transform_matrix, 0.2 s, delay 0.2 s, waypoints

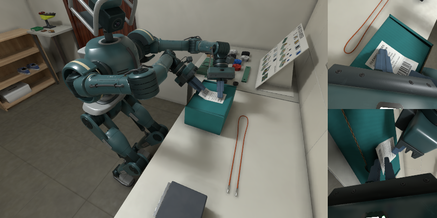R 459 69 127, 81 -1 -58, 58 -2 81, 12. L 549 64 120, 25 -62 -74, -92 -38 0, 0. Base. Camera 633 -601 582, -38 67 -64, 89 46 -4
right matrix: 0.021 0.580 0.815 0.459 1.000 -0.023 -0.009 0.069 0.013 0.815 -0.580 0.127; gripper: 0.012
left matrix: 0.284 -0.924 0.255 0.549 -0.683 -0.381 -0.622 0.064 0.673 0.002 -0.740 0.120; gripper: 0.000
base: 0.000 0.000 0.000

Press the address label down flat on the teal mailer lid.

right matrix: 0.020 0.573 0.819 0.423 1.000 -0.022 -0.009 0.039 0.013 0.819 -0.573 0.151; gripper: 0.023
left matrix: 0.290 -0.924 0.249 0.541 -0.686 -0.382 -0.619 0.064 0.667 0.009 -0.745 0.125
